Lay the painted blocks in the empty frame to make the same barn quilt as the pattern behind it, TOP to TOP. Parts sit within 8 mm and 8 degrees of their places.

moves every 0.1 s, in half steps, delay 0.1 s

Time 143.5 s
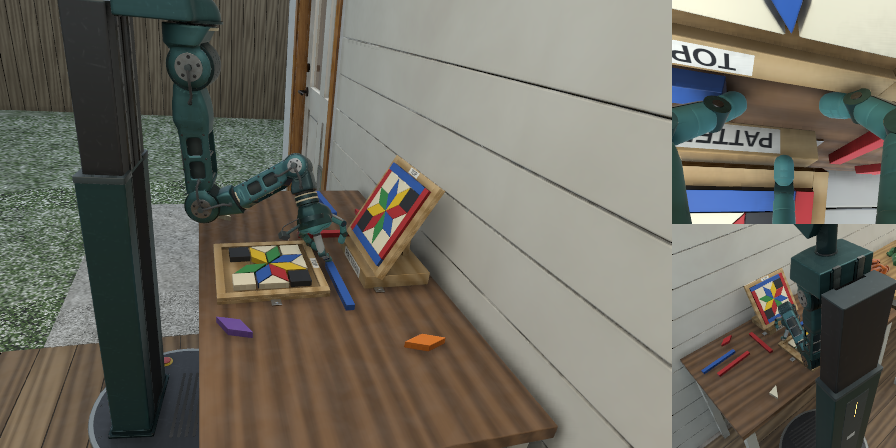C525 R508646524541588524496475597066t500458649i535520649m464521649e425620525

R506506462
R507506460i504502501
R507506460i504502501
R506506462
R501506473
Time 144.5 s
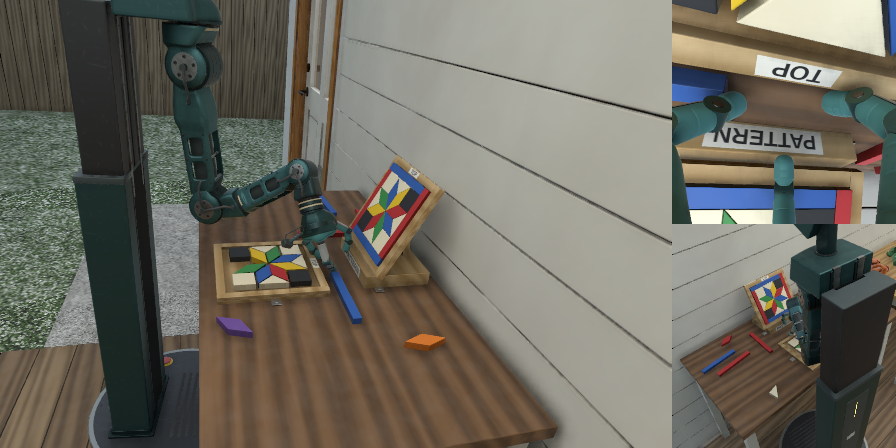C525 R511645512540588524496476597067t500459649i537521650m465520648e429620524

R507468495t500511491i490494491m509495492
R514468483500496504500i497498496m503498497
R512476454501486523500t500503498i498499498m503499499
R510486425500474541500t500499502i497498498m502499499
R525492408490464533500t500494505i494496498m505497498
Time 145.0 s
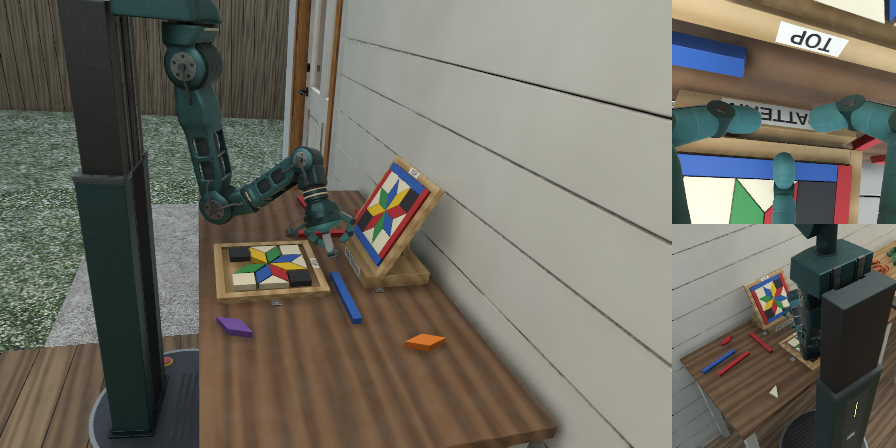C525 R512637508533591525492476597041t500472637i526515637m475514637e438618521

R541498404480454514500t500496501i498499500m501500500
R542510406470444504500t500503497
R532522412463436504500i502501501
R522536430463434504500
R515546449467440506500
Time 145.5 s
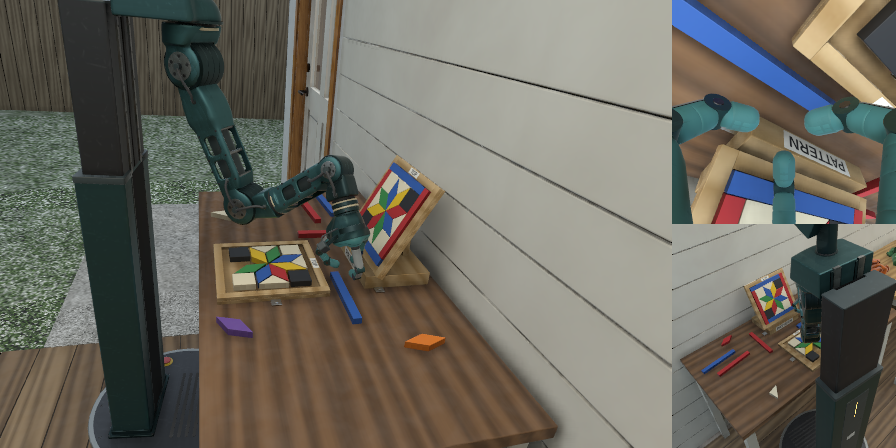C525 R520638483507599515454490588038t500471637i523513636m477513636e454612512

R504546472478460506500
R495534493490480506500
R492518502
hold
hold
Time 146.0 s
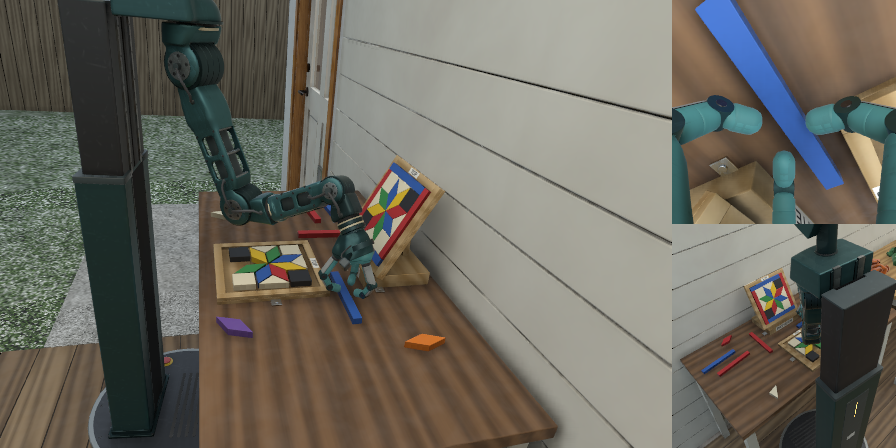C525 R520648476499600500429499571038t500473636i524514636m477513636e451613512

hold
R502506504
R502510504
R501514503
R500516500t500503500i498499500m502499500
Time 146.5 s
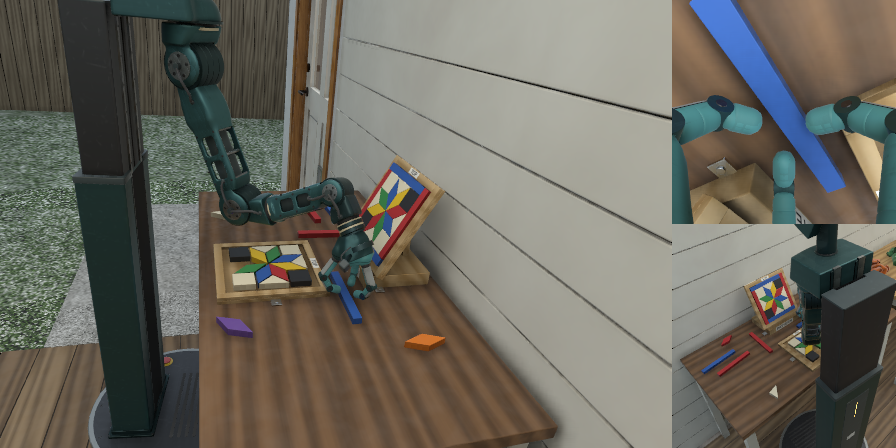C525 R520649477500600500429500571038t500473636i524514636m477513636e451613513

R500518500t500501499i498499499m502499499
R500514500t500503499i495497498m505497498
R500508500t500499500i499500500m501500500
Rt500501499i498499499m502499499
Rt500503499i496498498m504498498
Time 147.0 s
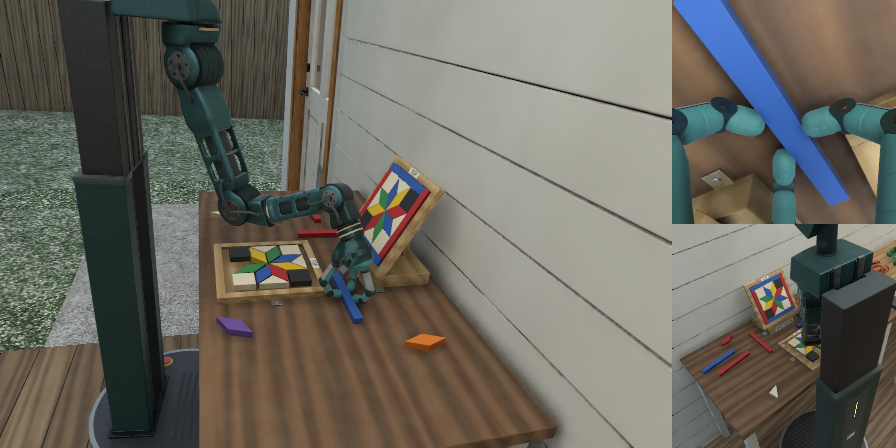C525 R521652477500600500429500571032t500475636i521512636m480512636e450614513

Rt500505498i494497497m506497497
hold
Rt500504499i494496498m505497498
hold
hold
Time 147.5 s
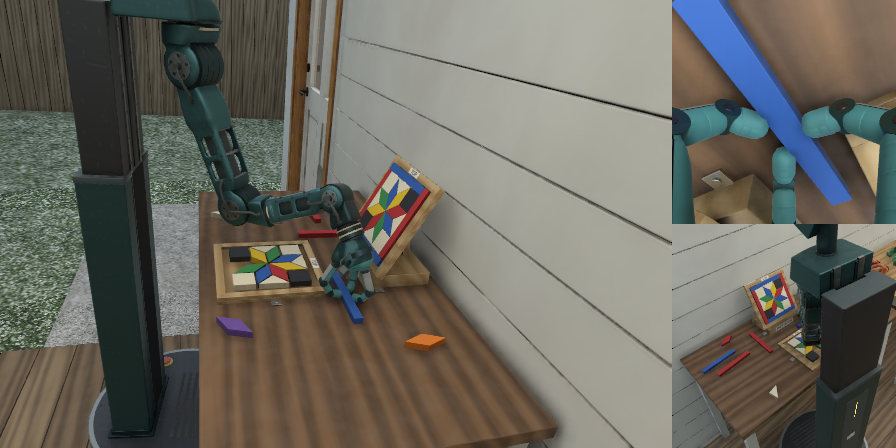C525 R521652476500600500429500571027t500478635i521512635m482510635e450614513

Ri493496497
hold
R500498500
R499488502
R498472503
R493448512
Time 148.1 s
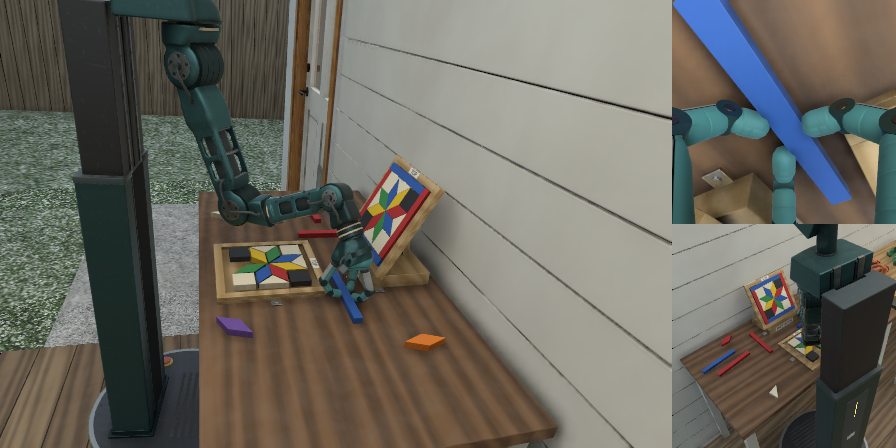C525 R520651477500600500429500571027t500479635i521512636m483510635e450614513

R481434529500502500500
R461446556500504500500
R443468580500504500500
R433490593501504498500
R435504594
